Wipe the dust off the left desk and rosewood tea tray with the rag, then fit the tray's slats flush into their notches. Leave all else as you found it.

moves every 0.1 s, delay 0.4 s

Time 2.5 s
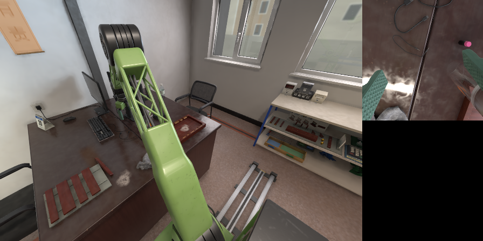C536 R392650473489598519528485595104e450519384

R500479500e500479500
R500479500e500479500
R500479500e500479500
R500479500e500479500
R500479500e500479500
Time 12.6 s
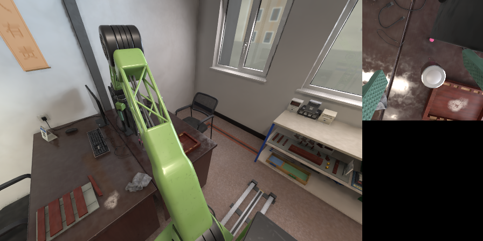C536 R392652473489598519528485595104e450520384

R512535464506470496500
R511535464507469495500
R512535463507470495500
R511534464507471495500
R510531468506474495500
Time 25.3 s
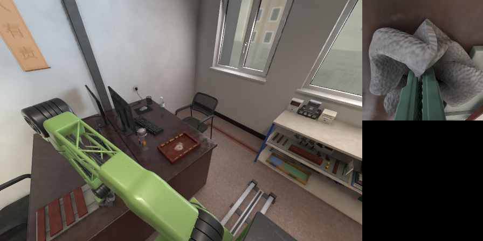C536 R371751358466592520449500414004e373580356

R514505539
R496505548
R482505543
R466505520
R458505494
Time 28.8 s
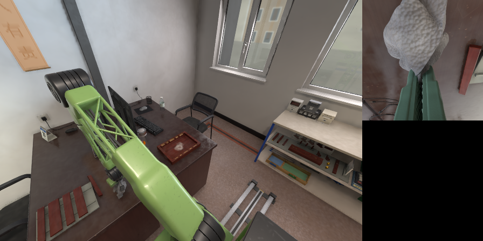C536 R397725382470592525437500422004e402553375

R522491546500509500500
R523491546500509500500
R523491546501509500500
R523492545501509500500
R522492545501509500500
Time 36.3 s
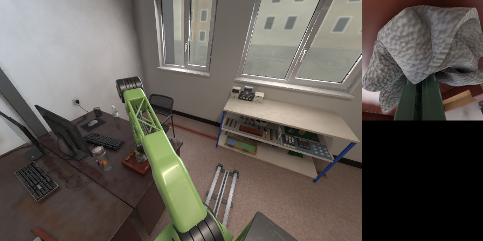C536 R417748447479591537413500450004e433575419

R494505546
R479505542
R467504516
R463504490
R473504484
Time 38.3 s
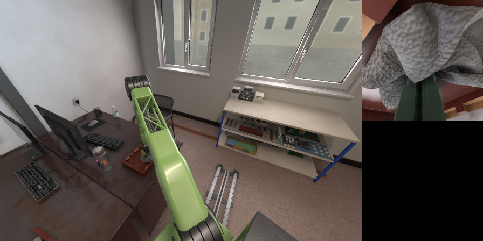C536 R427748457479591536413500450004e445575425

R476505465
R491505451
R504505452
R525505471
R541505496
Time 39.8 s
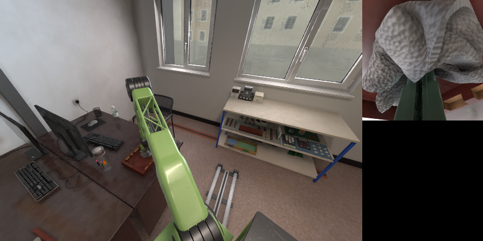C536 R416748464479591536413500450004e439577423

R493462473499496499500
R490473461500494500500
R487486453500493500500
R486493449499493499500
R486497448499493499500
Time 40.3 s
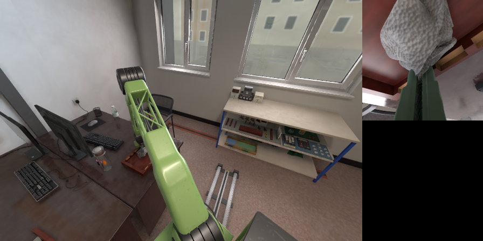C536 R412728457478591535415500447004e439558412

R486498448499493500500
R487497448499493500500
R487498449499492500500
R486498449500492500500
R486497448500493500500
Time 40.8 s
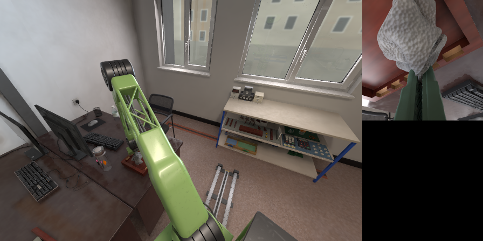C536 R405723430474591532423500437004e429551399

R486497447499493499500
R487497448499492499500
R487498449499492500500
R487497448499493500500
R487497448500493500500
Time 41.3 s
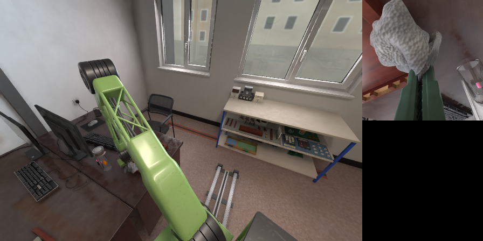C536 R398722402471592528432500427004e415548385

R486497448500492500500
R487497448499492499500
R487497448499492499500
R487497448499492500500
R487498451499493500500
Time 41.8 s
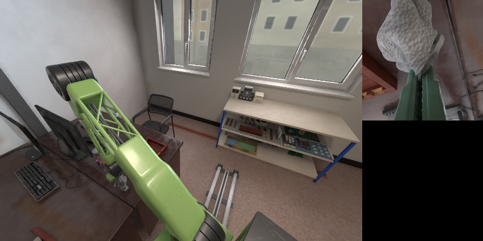C536 R391720371468592522444500417004e400547367

R490498459500494500500
R493498470500495500500
R496499484
hold
hold
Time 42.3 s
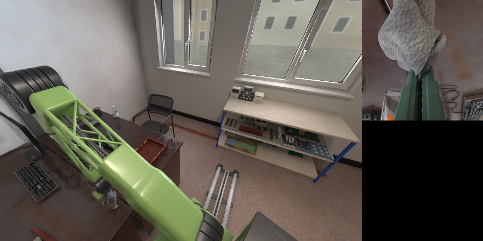C536 R385718346466592518455500411004e388546345

hold
hold
hold
hold
R501514499
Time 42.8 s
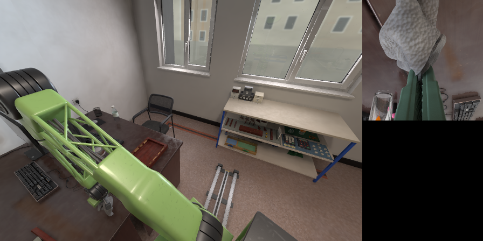C536 R384718343465592517456500410004e386546341

R502528499
R501537499
R503537499
R503537498
R502537498
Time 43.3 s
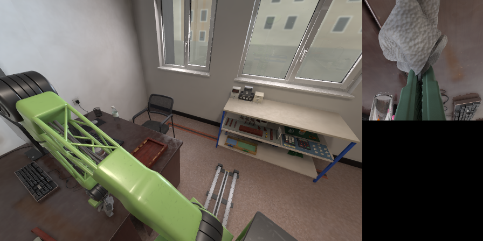C536 R385726343466592517456500410004e382553343

R502532498
R502526499500500500540
R501515500500500500540
R501505500500500500540
R501499500500500500540
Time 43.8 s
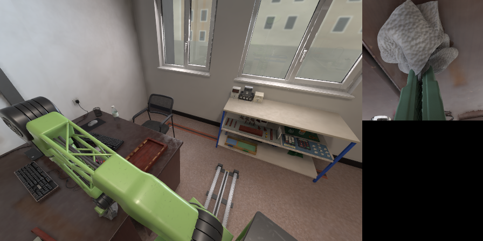C536 R386743342465592517456500410004e370577348

R500499500500500500540
R500500500500500500532
R500500500
hold
R500497500
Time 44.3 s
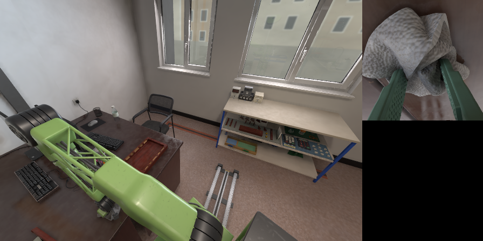C536 R386747342466592517456500410065e369581348

R500485500
R499472501
R496462505500502500500
R491460510500505500500
R483468520501509501500
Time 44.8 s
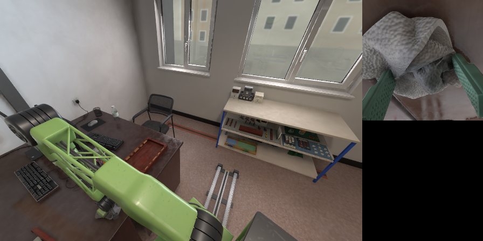C536 R386745342466592517456500410076e370578348

R476479528501513501500
R473488531501515501500
R475490529501514501500
R480493522501511501500
R486495516501507501500
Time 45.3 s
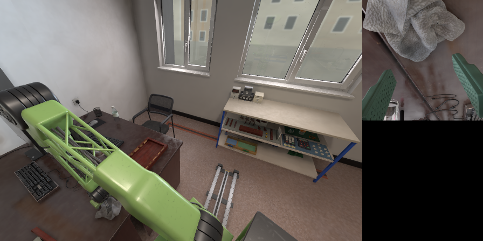C536 R378727352468592523442500418076e381556344

R493497508500504501500
hold
hold
hold
hold
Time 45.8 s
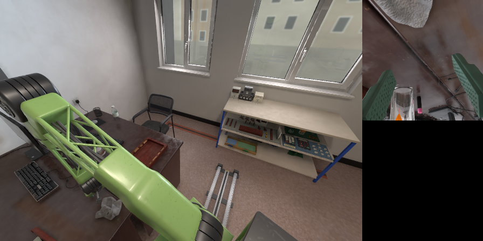C536 R370724360470591528431500428076e384551345

hold
B500500504
B500500516
B500500532
B500500547
B500500559
B500500566
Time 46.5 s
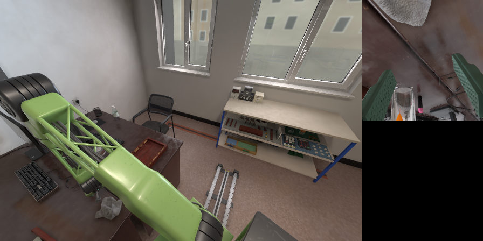C536 R370724360470591528431499428076e383551343

B500500569
B500500567
B500500560
B500500550
B500500536
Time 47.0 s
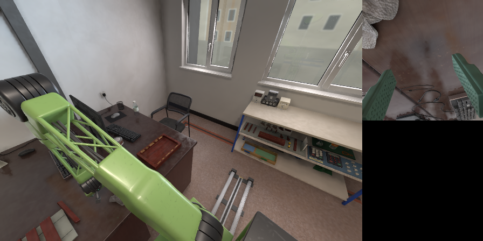C536 R370724360470591528431500428076e382551341

B500500520
hold
hold
hold
hold
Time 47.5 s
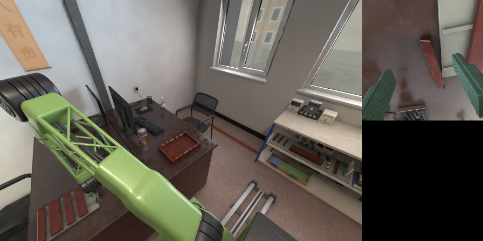C536 R370724361470591529430500428076e384551345

hold
R493505508498500502460
R484511517495500505460
R477517526493500507460
R474518529492499508500
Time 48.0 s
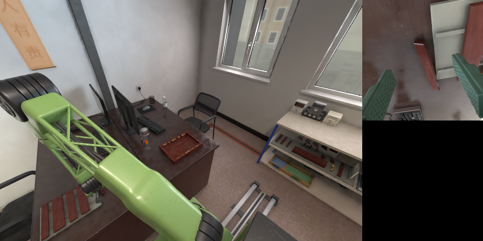C536 R370724360470591528431500428076e384551345

R472519531491499508500
R471520532491499509500
R472519531492499509500
R474517529492500508500
R480513522494500507500
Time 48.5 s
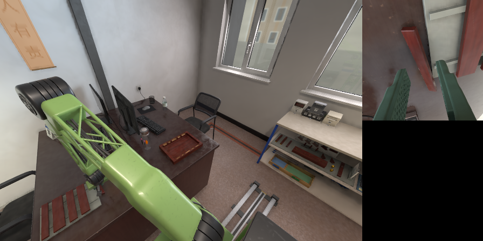C536 R356733375458590515432480429034e387560361

R486510515496499505500
R492505508497499503500
hold
hold
hold
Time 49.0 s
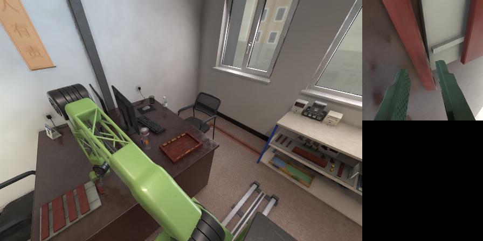C536 R346741386448585505436465431034e389572375

R496509499
R493516499
R492520498
R494516497
R497509497
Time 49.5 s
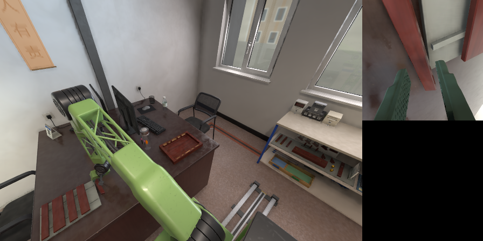C536 R344743387447585504437464432034e388574376

R499504499
hold
R499503500501501500480
hold
hold
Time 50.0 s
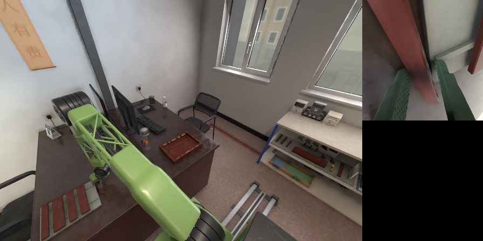C536 R342748386447585504437463432034e385580376

R500502500
hold
hold
R500493500
R500479500
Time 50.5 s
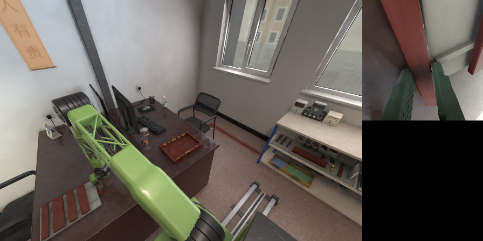C536 R342749386447585505436463432023e385580376

R503467501500499499500
R510464503501499499500
R522471508503498498500
R537481512504496497500
R547489516505495496500
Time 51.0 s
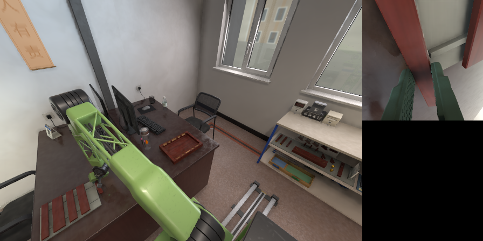C536 R342741386447585505436464432023e388573374

R551494518506495495500
R551494517507496495500
R551494517507496495500
R551494517507495495500
R551494518506495495500
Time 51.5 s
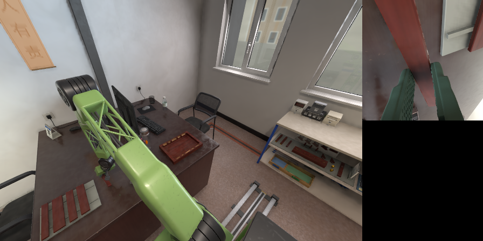C536 R362731393452587508440474425023e400561381

R551494518506496495500
R551494518507496495500
R551494517507495495500
R551494517506495495500
R551494518506496496500
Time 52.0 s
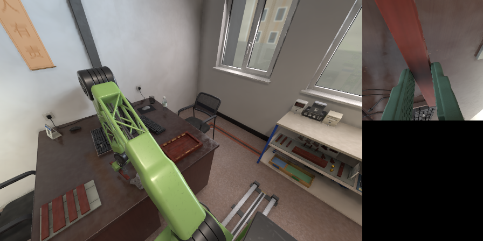C536 R389728403458590516445489417023e416555393

R551494518507496496500
R550493518507495495500
R549493517506495495500
R544494515505496496500
R535496512505498497500
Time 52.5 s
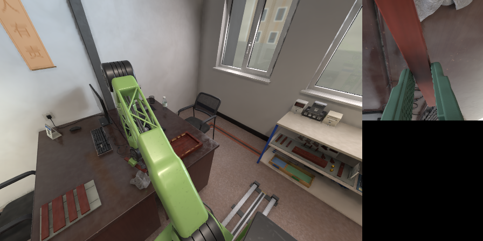C536 R420724413464590524453505412023e435552405

R522497507503499497500
R509499503
hold
hold
hold
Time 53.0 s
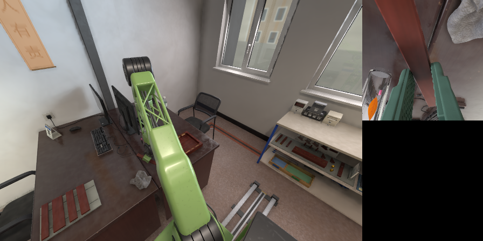C536 R438722420468590530458515410023e452550413

B500500496
B500500485
B500500470
B500500455
B500500442
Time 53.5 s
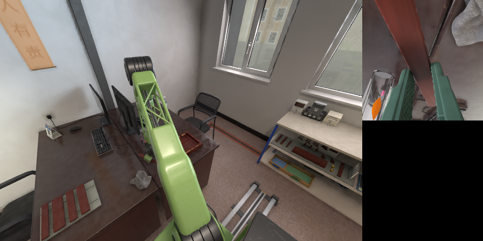C536 R438722420469590530458515410023e452550413

B500500434
B500500429
B500500429
B500500433
B500500441
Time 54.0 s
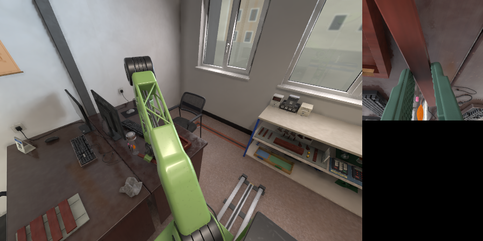C536 R438722420468590529458515410023e452550413

B500500452
B500500466
B500500481
hold
hold
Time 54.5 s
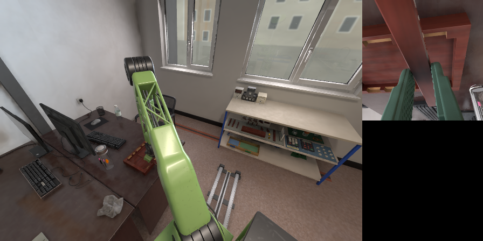C536 R438722420468590529458515410023e452550413

hold
hold
hold
R488504505497500501500
R475508510494500501500
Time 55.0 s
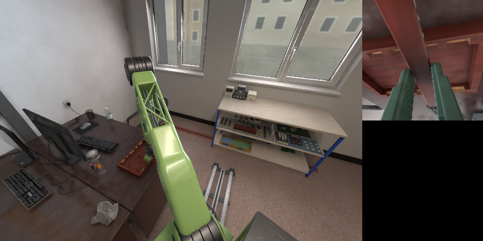C536 R438722420468590530458515410023e452550413

R465512514491499502500
R460512516490499503500
R461512516490500502500
R464511514491500502500
R467510514492500502500
R469512513492500502500
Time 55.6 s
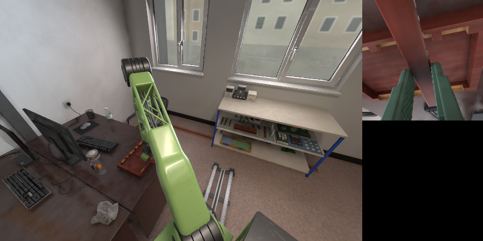C536 R424726425466592518459503409023e446552412

R473515511493499502500
R484518506496500502500
R493518503498500501500
R498515501
R499511500
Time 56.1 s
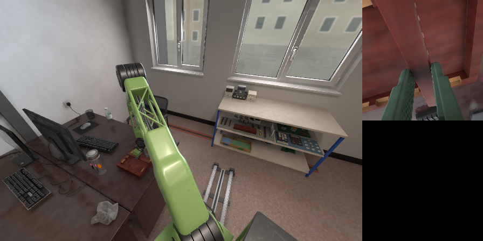C536 R408732432464593505459489409023e440560413

R497505501
R496501502
R498501501500500501500
R499502500501500502500
R499502500502500503500
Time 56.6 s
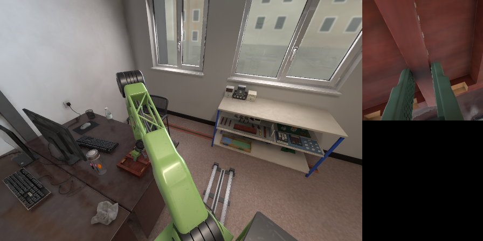C536 R404740433463593502460486410023e437567416

R500502501502500503500
R501501503
R501501503501500500500
R501501503505500498500
R501501502510499496500
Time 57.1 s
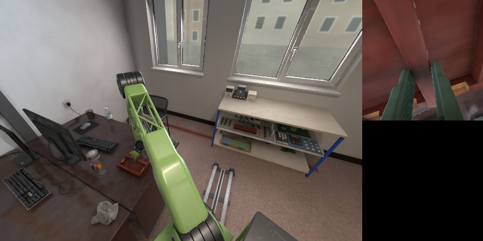C536 R403741434460592504460486410023e437569417

R500503501511499495500
R500505500510500495500
R501506500507500496500
R501506500
R500504500
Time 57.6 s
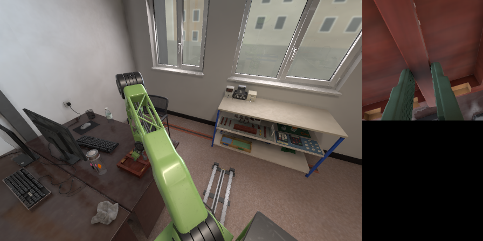C536 R404742435463592514460498409023e434569415

hold
hold
R500503500500500500510
R500499499500500500509
R499485498
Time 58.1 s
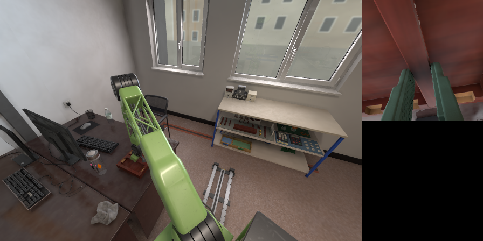C536 R404743435466592520459505409023e431570414

R496469494500501500500
R491469480500505501500
R484479466500509501540
R479487456499512501540
R477491452499514501540
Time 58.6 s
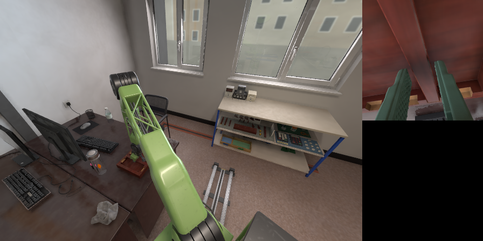C536 R403735432466592521458505409032e431564411

R477494452500514501537
R476495452500514501500
R477494451500514501500
R477494451500513501500
R477494451500513501500
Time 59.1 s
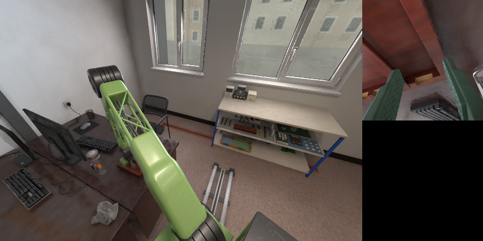C536 R393730411470591527440503420066e414556392

R478494451499514501500
R477495452499513501500
R479495455500512501500
R483495463500510501500
R488496473500508501500
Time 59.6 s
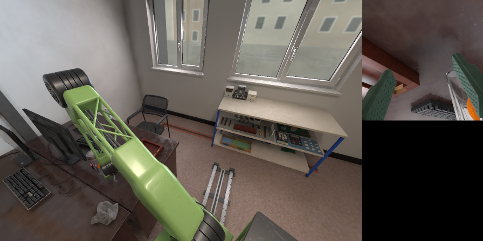C536 R381726384476591534421502439076e394553365

R494499486
hold
R500500500
hold
hold
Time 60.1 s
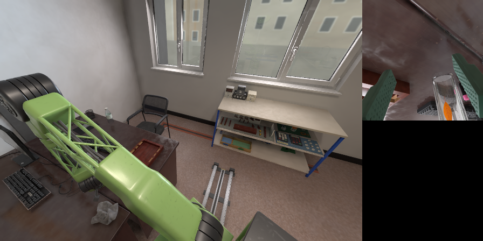C536 R374724367480590538412500453076e384551344

hold
B500500503
B500500512
B500500525
B500500538
B500500549
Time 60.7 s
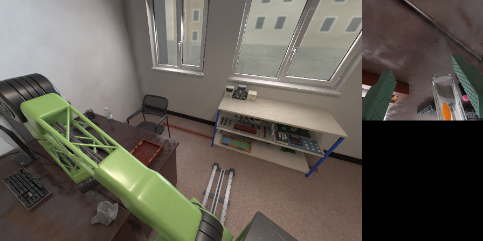C536 R373724367480591537412500452076e384551344

B500500558
B500500566
B500500572
B500500576
B500500577
